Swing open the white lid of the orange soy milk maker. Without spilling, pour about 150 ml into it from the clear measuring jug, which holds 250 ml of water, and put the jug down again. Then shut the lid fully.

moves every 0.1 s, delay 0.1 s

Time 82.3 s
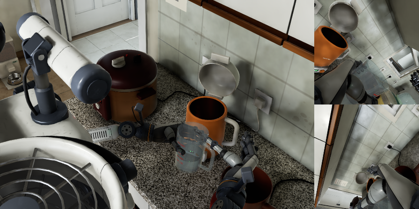C539 R541665420466489593591522536096t515488623i521606624m504606625r487607622l472604602e490716366 L526706461571504429430489429088t514507623i520402625m504405626r487406621l472404606e410717467

L507461531491491507500e525501495
L508465535490490507500r501510501e525495512
L509474537489490507500e523492518
L510484538488490508500e522491517
L510493536488491508500t502462502r500509500e518489519
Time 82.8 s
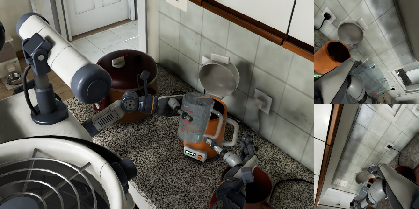C539 R541665421466489593591522536096t515488623i521606624m504606625r487607622l472604602e490716366 L531689480581502442445468423088t514507623i521402625m504405626r487406622l472404606e423714471

L509497535488491508500e516489519
L508502530488492509500
L507505525488494509500
L506508517487497508500
L505510512487499507500
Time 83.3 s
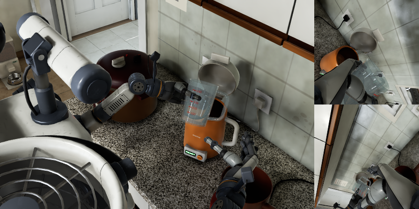C539 R541665421466489593591522536096t515488623i521606624m504606625r487607622l472604602e490716366 L536690497588504453463443427089t514507623i521402625m504405626r487406622l472404606e431709478

L505510508488500506500
L504508507490500505500
L502506505492500504500
L501504503494500503500
hold
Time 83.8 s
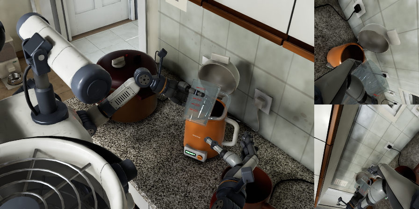C539 R542665421466489593591522536096t515488623i521606624m504606625r487607622l472604602e490716366 L538694501588503452469427439089t514507623i521402625m504405626r487406622l472404606e434707480

hold
hold
L501500504496500502500
L503501507491500505500t502463502m500510500l500503502
L504502509489500506500
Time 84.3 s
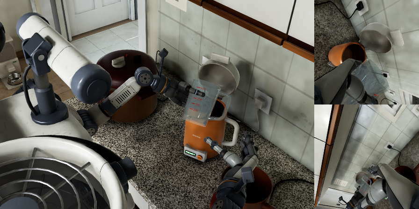C539 R541665420466489593591522536096t515488623i521606624m504606625r487607622l472604602e490716366 L538695502588503452471423443089t514507623i521402625m504405626r487406622l472404606e436706481

L503503509488500506500
L502503507488499507500
L501502504489500507500
L501502502490500506500
L501501502490500505500
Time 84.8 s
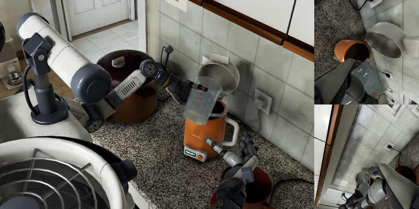C539 R541665421466489593591522536096t515488623i521606624m504606625r487607622l472604602e490716366 L540697505587503451481410461089t515507623i521402625m504405626r487406622l472404606e441701484

L501500502491500504500
L501500501493500504500
L501500501494500503500t502449498i500531499m500515498r501506500l500501501e501494505
L501500501495500503500
L500500502495500503500
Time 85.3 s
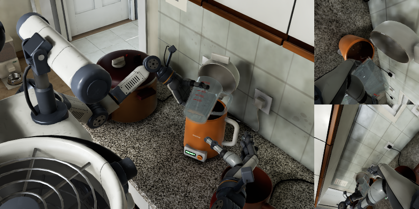C539 R541665421466489593591522536096t515488623i521606624m504606625r487607622l472604602e490716366 L540697506587502451488404474087t515506623i521404624m504405626r487406622l472403606e443698487

L500501501495500503500t502450497i500531499m500517498l500503501
L501501501496500502500
L501500501497500501500
L500500501497500501500l500504502
L500499501498500502500
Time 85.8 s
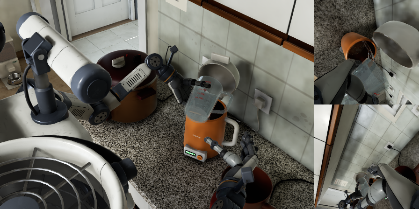C539 R541665421466489593591522536096t515488623i521606624m504606625r487607622l472604602e490716366 L541698507587501451491402481086t517505624i520404624m504405625r488405622l472403606e445696487

hold
L500500500
hold
hold
hold
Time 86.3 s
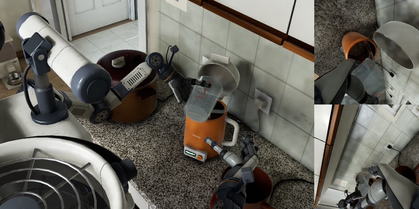C539 R541665421466489593591522536096t515488623i521606624m504606625r487607622l472604602e490716366 L541698507587502451492402482086t517505624i520403624m504405625r488405621l472404606e445696488

L499499500500500499500
L499498498505500497500
L498498496510500495500
L497498496513500493500
L498496496515500492500
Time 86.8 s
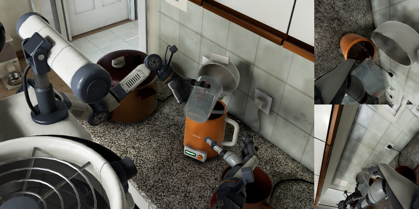C539 R541665421466489593591522536096t515488623i521606624m504606625r487607622l472604602e490716366 L540697506587502451487405473086t517505624i520403624m504405625r488405621l472404606e442699486

L498495495516500492500
L497495494516500491500
L495495492516500491500
L494496489515500492500e484512494
L496497492509500495500e489507497
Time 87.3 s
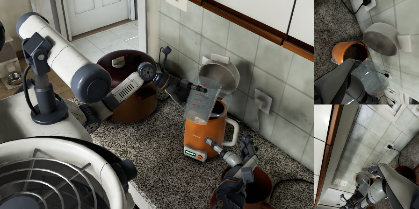C539 R541665421466489593591522536096t515488623i521606624m504606625r487607622l472604602e490716366 L538695503588503452473421445086t517505624i520403624m504405625r488405621l472404606e435706482

hold
hold
hold
hold
hold
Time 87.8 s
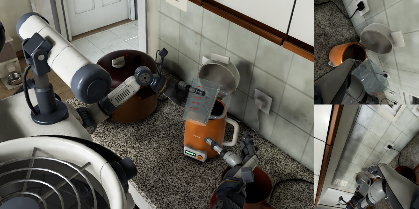C539 R541665421466489593591522536096t515488623i521606624m504606625r487607622l472604602e490716366 L538695502588503452471424441086t517505624i520403624m504405625r488405621l472404606e434706482

hold
hold
hold
hold
hold
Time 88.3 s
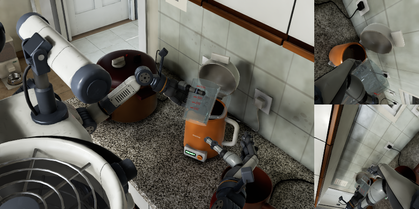C539 R541665421466489593591522536096t515488623i521606624m504606625r487607622l472604602e490716366 L538695502588503452471424442086t517505624i520403624m504405625r488405621l472404606e434706482

hold
hold
hold
hold
hold
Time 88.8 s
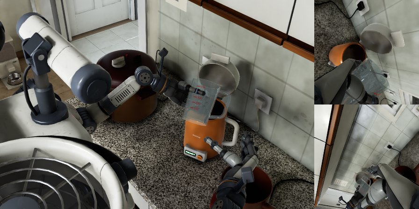C539 R541665421466489593591522536096t515488623i521606624m504606625r487607622l472604602e490716366 L538695502588503452471424442086t517505624i520403624m504405625r488405621l472404606e434706482

hold
hold
hold
hold
hold
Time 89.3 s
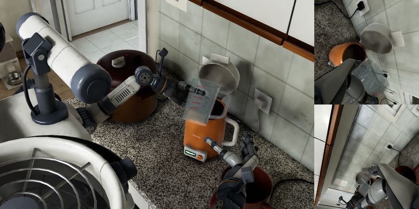C539 R541665421466489593591522536096t515488623i521606624m504606625r487607622l472604602e490716366 L538695502588503452471424442086t517505624i520403624m504405625r488405621l472404606e434706482

L498496497505500498500
L497492494510501496500
L496489491514501494500
L495487489516501493500
L494488486516503493500
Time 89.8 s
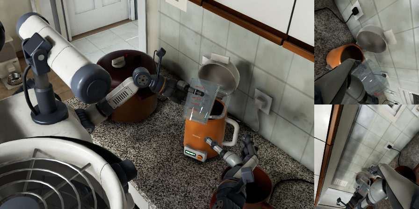C539 R541665421466489593591522536096t515488623i521606624m504606625r487607622l472604602e490716366 L536691499588505452465437430086t517505624i520404624m504405625r488405621l472404606e430708481

L493490481516504492500
L491494473515506491500
L490497466513508490500
L490502461512510490500
L490508460512511491500
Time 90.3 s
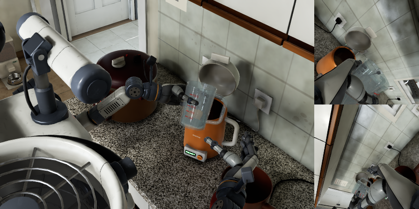C539 R541665420466489593591522536096t515488623i521606624m504606625r487607622l472604602e490716366 L532688484583505444449466421086t517505624i520404624m504405625r488405621l472404606e421713476

L491519459511511491500
L491529461510510491500
L492538465509509492500
L493542470508508493500
L495544474507507495500
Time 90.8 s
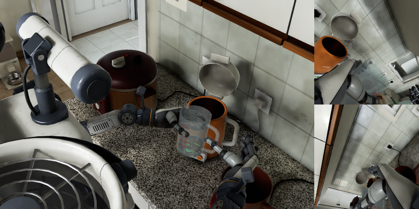C539 R541665420466489593591522536096t515488623i521606624m504606625r487607622l472604602e490716366 L527703463572505431431490428086t517505624i520404624m504405625r488406621l472404606e409713475

L495545478506506495500
L496544483504505496500
L496545488503504497500e515487520
L497541492502502498500e516495507
L498540493501502499500e517500500
